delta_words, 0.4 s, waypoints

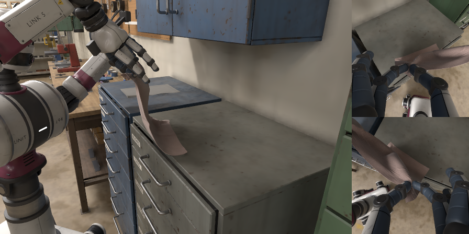R -127 135 698, 40 83 38, 78 -9 -61, 0, tips 0 -7 146, 23 74 146, 0 10 148, -23 74 147. L -156 126 900, 68 72 -13, -22 3 -98, 0, tips 0 6 145, 23 -76 146, 0 -11 147, -23 -86 142. Camera 1489, 0 36 93, 100 0 0

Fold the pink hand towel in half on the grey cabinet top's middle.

R right 4 up 42 near 34 ccw 7 tipright 1 open 1t500519490i500502499m500473485r500502499 L left 24 up 45 near 40 ccw 7 tipleft 5 open 1t500483492i500501500m500526487r500498498
